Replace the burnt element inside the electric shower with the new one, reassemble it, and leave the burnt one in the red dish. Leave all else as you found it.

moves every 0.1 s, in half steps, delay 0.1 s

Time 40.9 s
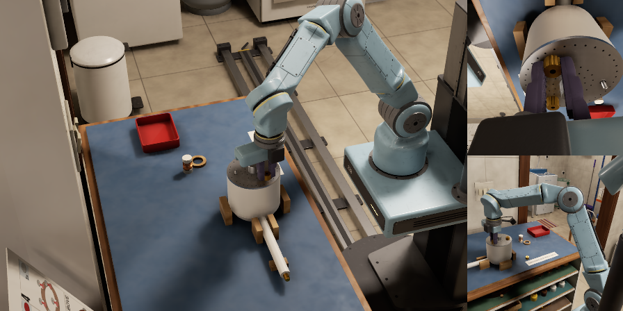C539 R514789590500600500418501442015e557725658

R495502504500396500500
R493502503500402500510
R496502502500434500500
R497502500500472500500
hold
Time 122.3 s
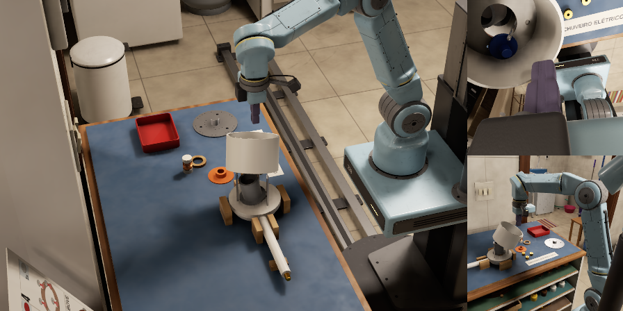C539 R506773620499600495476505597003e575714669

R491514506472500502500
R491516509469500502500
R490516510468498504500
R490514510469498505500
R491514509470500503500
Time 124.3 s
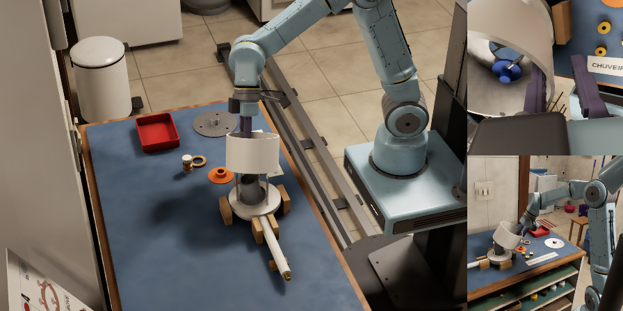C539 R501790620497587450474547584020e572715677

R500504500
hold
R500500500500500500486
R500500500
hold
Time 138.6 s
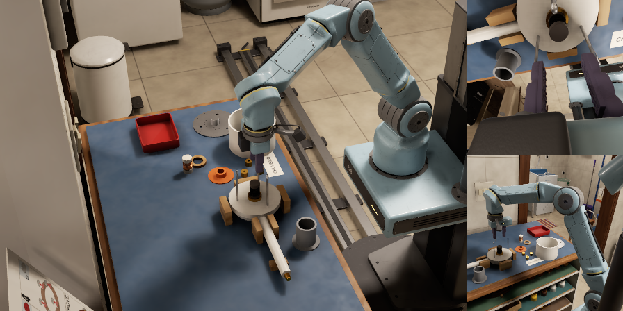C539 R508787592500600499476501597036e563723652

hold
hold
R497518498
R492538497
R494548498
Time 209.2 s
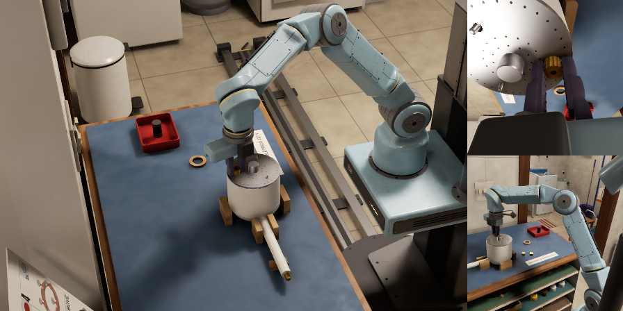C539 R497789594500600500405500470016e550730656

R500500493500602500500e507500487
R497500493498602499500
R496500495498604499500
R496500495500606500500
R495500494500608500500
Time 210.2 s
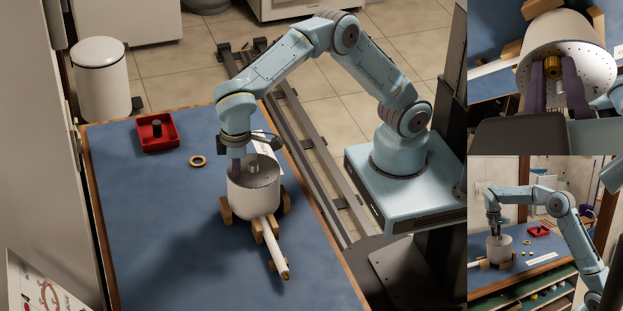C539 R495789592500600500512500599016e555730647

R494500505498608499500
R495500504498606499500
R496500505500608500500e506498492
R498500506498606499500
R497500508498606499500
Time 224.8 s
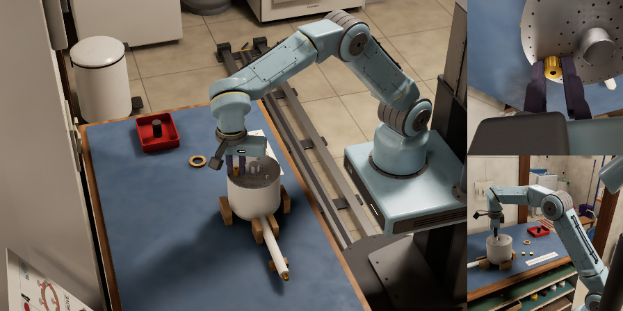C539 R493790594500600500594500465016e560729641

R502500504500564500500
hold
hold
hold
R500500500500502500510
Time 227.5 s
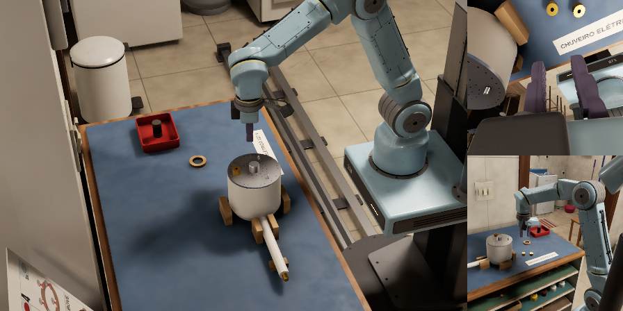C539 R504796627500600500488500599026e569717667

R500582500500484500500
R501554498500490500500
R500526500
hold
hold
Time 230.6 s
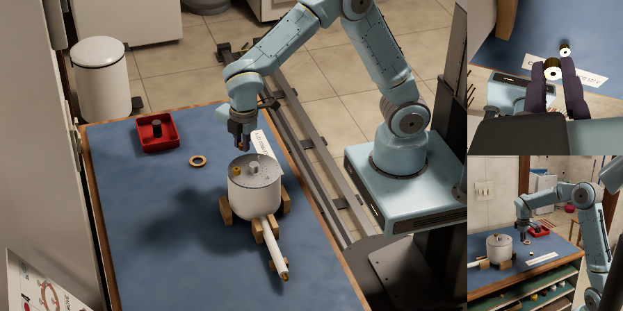C539 R500795627500600500415500553015e566718671

R506434477500404500500
R513452462500400500500
R521468441500394500500
R526488423500388500500
R529502412500390500500e467518481
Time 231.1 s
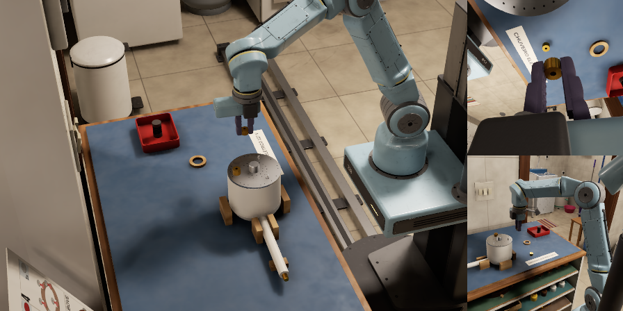C539 R504781617500600500407500462015e565719670

R532508407500392500500
R531508409500394500500
R527506421500408500500
R519506442500432500500
R512504467499458502500
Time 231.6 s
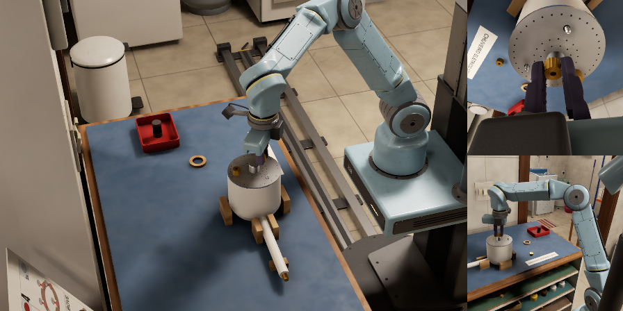C539 R512782594500600500476500403015e556725662

hold
R501500498
hold
hold
R500506500
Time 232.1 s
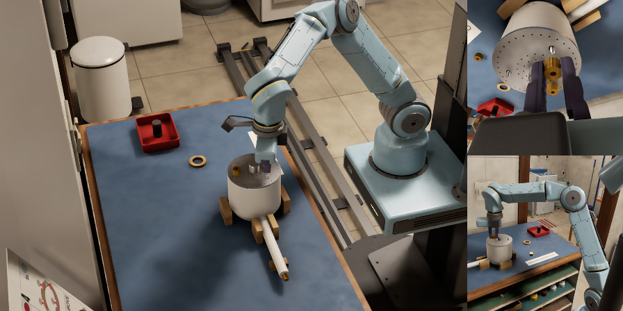C539 R513783591500600500489500401015e556725661

R498518499
R498524499
R498520499
R500514500
R500516500
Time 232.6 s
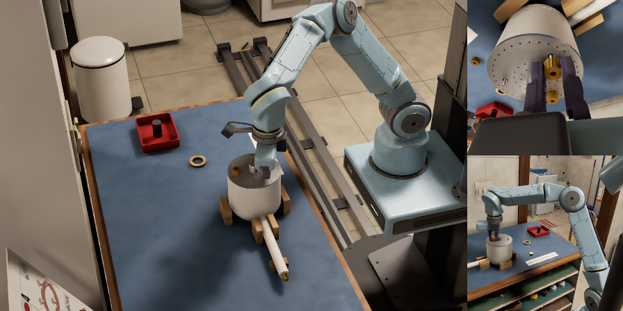C539 R513787591499600499489499401015e554726661

R500514500
R500514500501500498500
hold
hold
R500502500
R500490500
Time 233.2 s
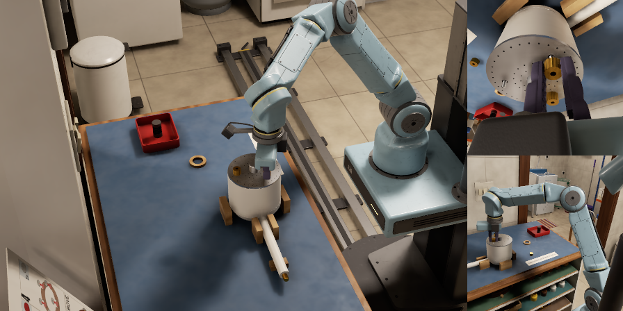C539 R513787591500600499489499401015e554726661

R502480501
R502476501
R500484500
hold
hold
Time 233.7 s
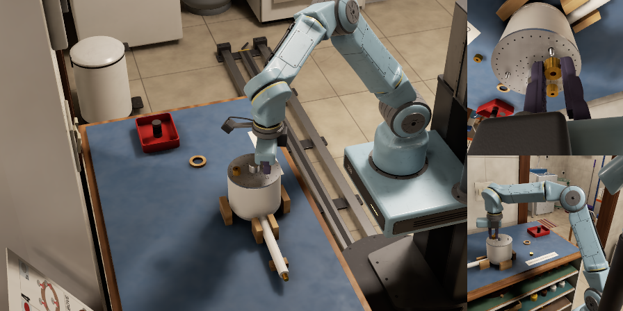C539 R513783591500600500489500401015e556725661

hold
R500510500
R500520500
R500522500
R500516500
R500514500
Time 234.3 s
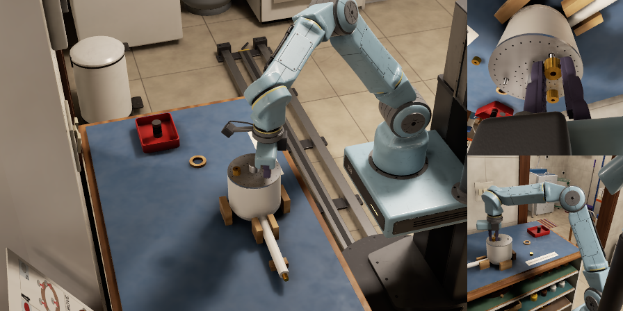C539 R513787591500600500489500401015e555726661

R500514500
hold
R500502500
hold
hold
R501502498500542500500
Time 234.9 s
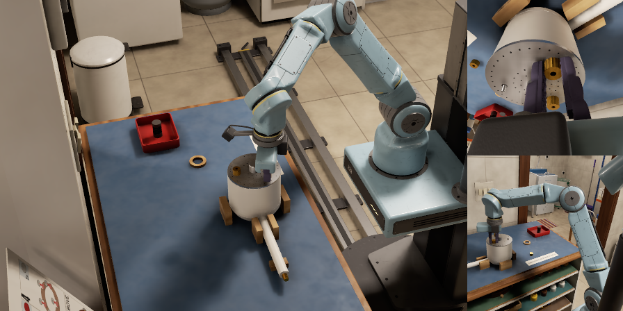C539 R513789591500600500489500401015e554726661

R504502498500586500500
R504502498500602500500
R502502497500604500500
R504502495500602500500e511496488
R502502494500602500500
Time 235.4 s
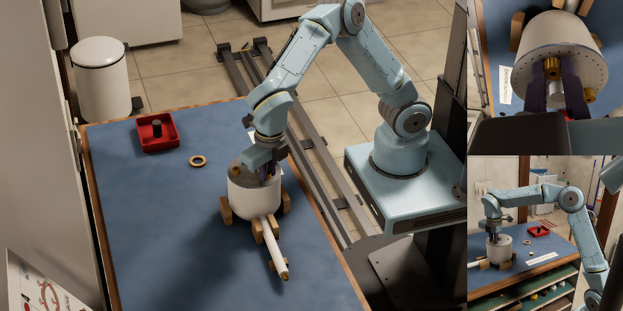C539 R515789590500600500416500446015e559724657

R499502494500604500500
R499502494500604500500
R499502494499602502500
R496502495499604502500
R495502494500606500500
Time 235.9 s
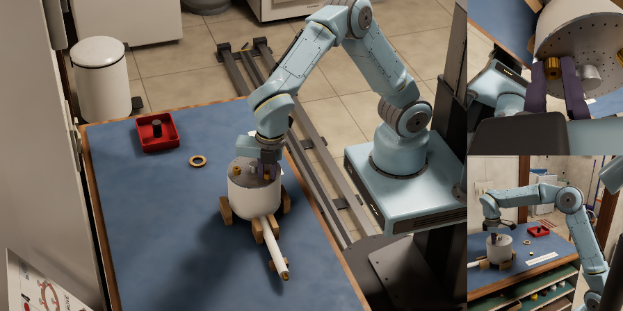C539 R515789588500600500408500540015e563723653

R494502495500608500500
R494502495499608502500
R492502497499606502500
R491502499500606500500
R493502500500608500500
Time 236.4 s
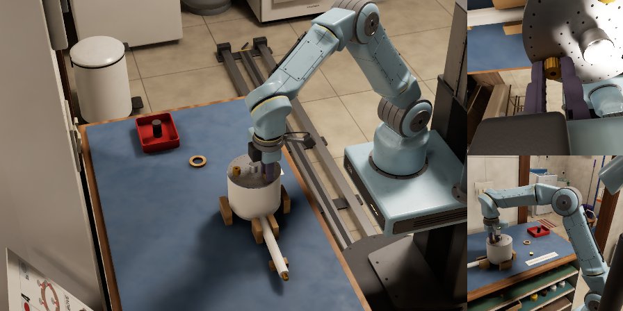C539 R513789587500600500485500599015e565723648

R492502501500606500500
R493502503500608500500
R493502503500608500500
R495502504499608502500
R495502506499608502500
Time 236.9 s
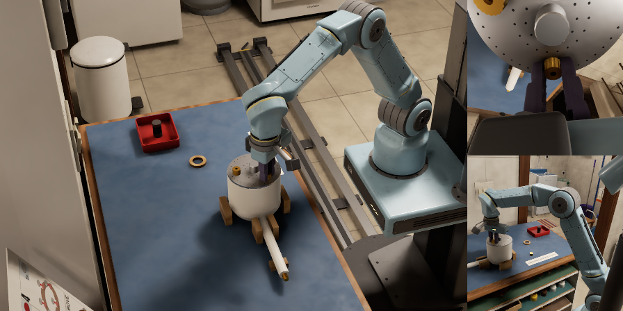C539 R511789588500600500576500565015e569723644

R495502506498606499500e508498496
R498502506498606499500e508498496
R498502506499606502500
R499502504500586500510
R499502502500544500500
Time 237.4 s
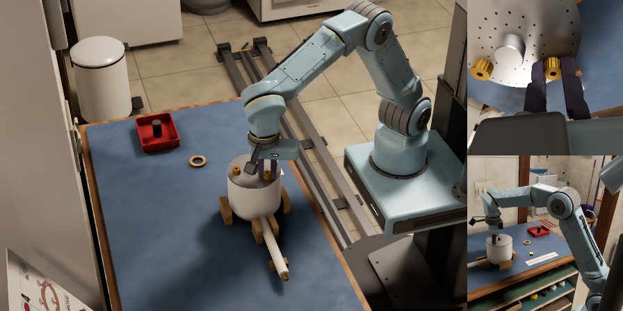C539 R511789589500600500597500476018e572723642

hold
hold
R498500499499480502500
R494498495500440500500
R493498493500408500500
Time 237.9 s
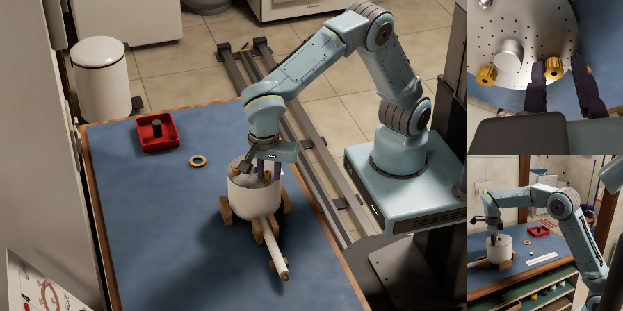C539 R510789589500600500600500491026e571723642

R497500490500396500500
R503498490500392500500
R505500489500392500500
R507502490500392500500
R509500494502394501500
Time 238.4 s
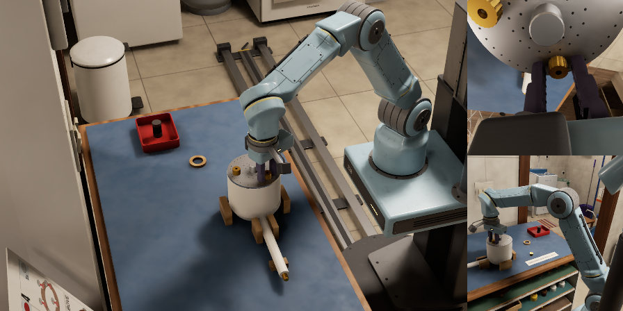C539 R511789586500600500562500579026e567724644

R511500495500392500500
R512500497500392500500
R510500500500392500500
R510500503500392500500
R511500505500392500500e489498522
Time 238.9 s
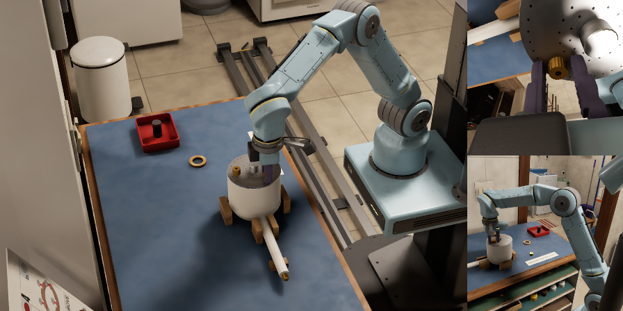C539 R514789586500600500465500594026e565723648

R511500505500392500500e490498525
R509500509502392501500e492498521
R506500509502392501500
R505500511500396500500
R502500511500396500500
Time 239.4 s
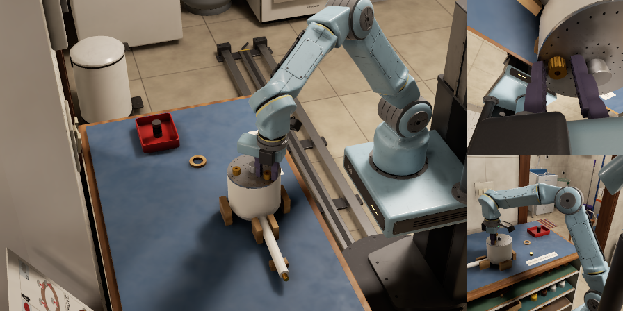C539 R516789588500600500402500521026e562723654

R499500512500396500500
R497500510500398500500
R496500509500398500500
R494500508500398500500
R491502506500398500500
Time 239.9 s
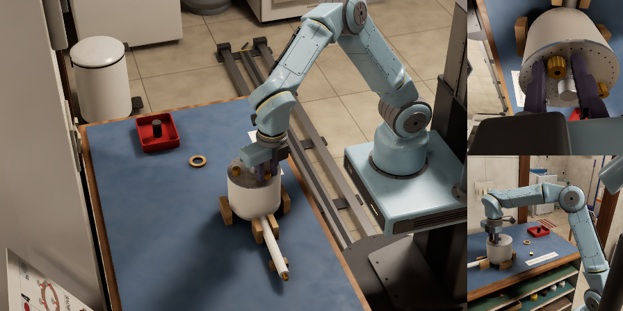C539 R515789591500600500428500430026e559724659

R490502500500402500474e471514513
R492500497500432500500
R496500499500472500500
hold
hold
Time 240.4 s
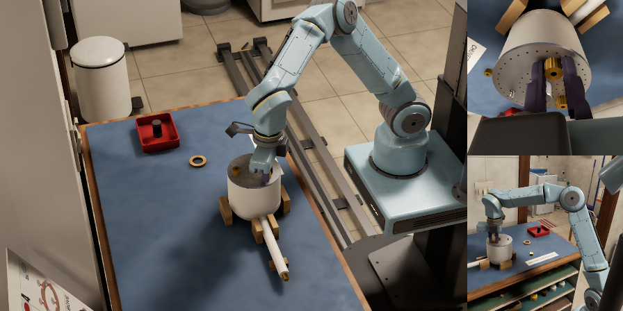C539 R513789591500600500471500404016e555726661

hold
hold
hold
R501500498500544500500
R504500495500586500500
R504500495500602500500
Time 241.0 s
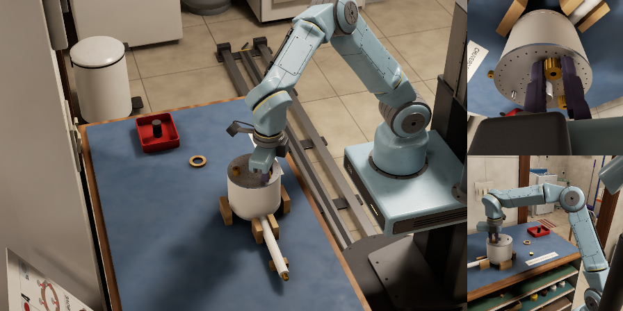C539 R514789590500600500450500413016e556725659

R504500495500604500500
R502500494500602500500
R502500494499602502500
R500500493499602502500
R499500492500604500500
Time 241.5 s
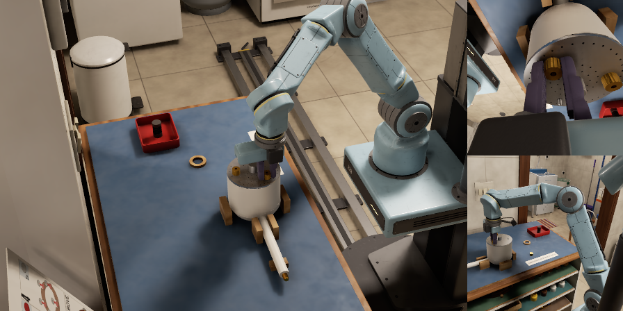C539 R515789589500600500400500492016e561723655

R497500493500608500500
R496500495500608500500
R495500494500608500500
R494500495500608500500
R494500498500606500500
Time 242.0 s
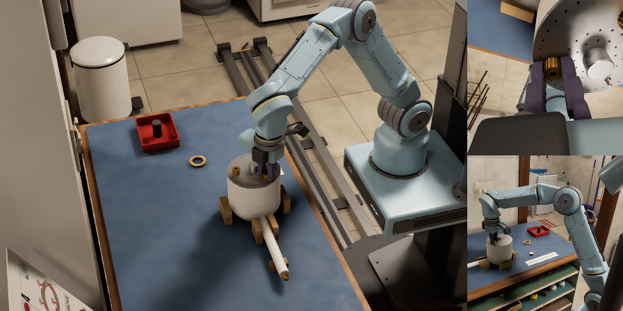C539 R514790587500600500441500580016e565723650

R494500498500606500500
R493498500500608500500
R492498501500608500500e504502491
R493498503500606500500
R493498503500608500500
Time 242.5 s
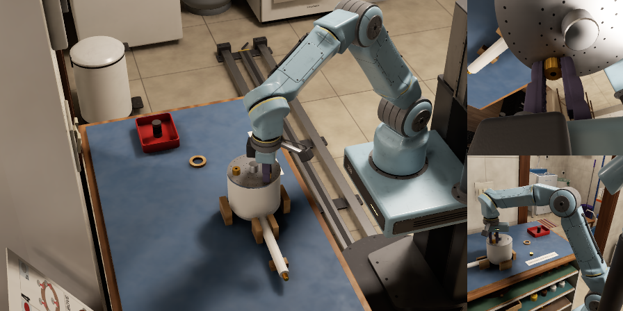C539 R512790587500600500537500593016e567723646

R495498504499606502500
R495498506499606502500
R497498508498606499500
R498498506498606499500
R500500507500608500500
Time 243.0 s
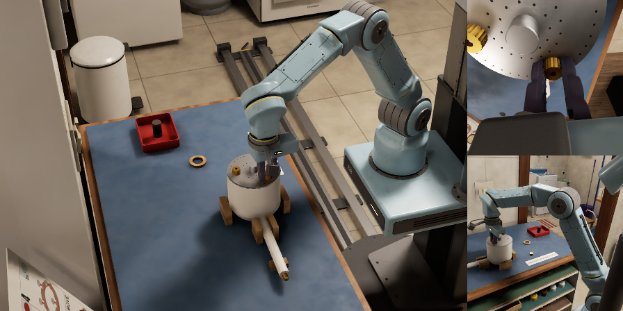C539 R511790588500600500598500518016e570723643

R503500507500608500500
R503498507500608500500
R504498505500608500500
R504500505500588500510
R503500502500548500500
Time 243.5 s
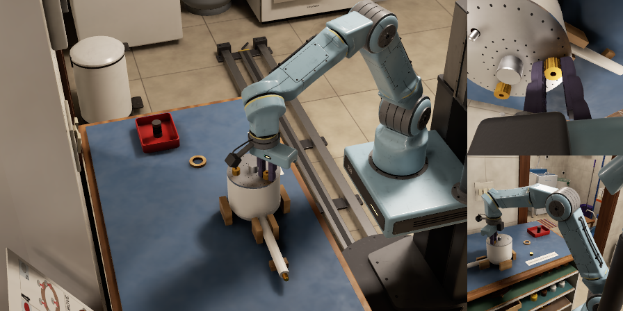C539 R511790590500600500569500427016e575723640

hold
hold
R498500499499484502500
R493500500500446500500
R488500499500412500500
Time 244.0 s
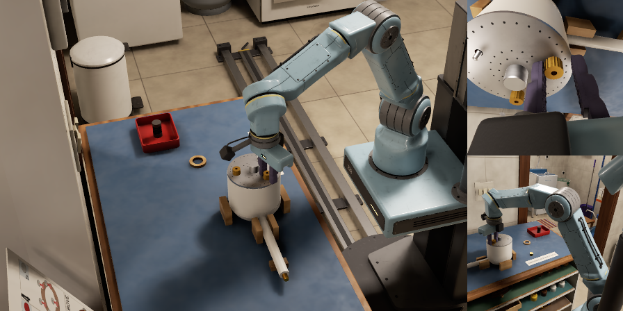C539 R511790590500600500566500425026e574723640

R489500495500398500500
R496500492500394500500
R498500489500394500500
R501500488500392500500
R504500488500392500500e481504513
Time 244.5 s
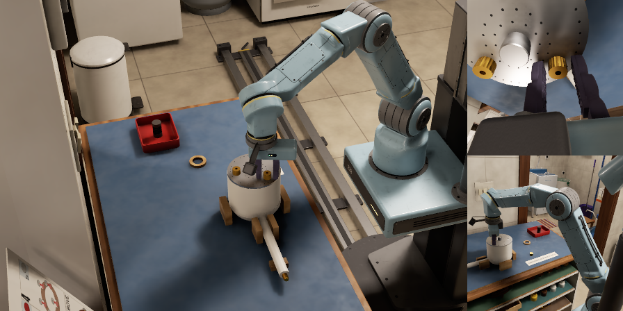C539 R510789588500600500599500512026e569724642

R504500491502394501500e481502513
R506500492502394501500
R509500491500394500500
R509500494500394500500
R510500497500392500500
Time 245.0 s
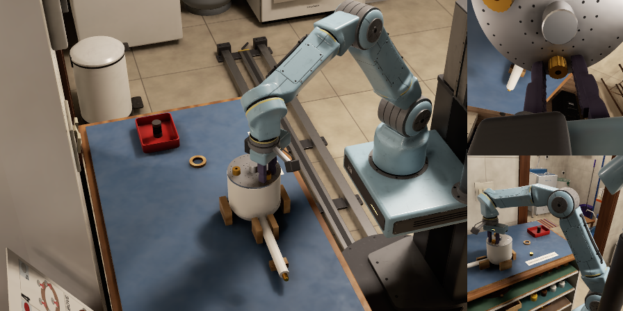C539 R511790586500600500543500590026e566724646

R513500499500392500500
R512500501500392500500
R512500504502394501500
R511500505502396501500
R510500507500394500500
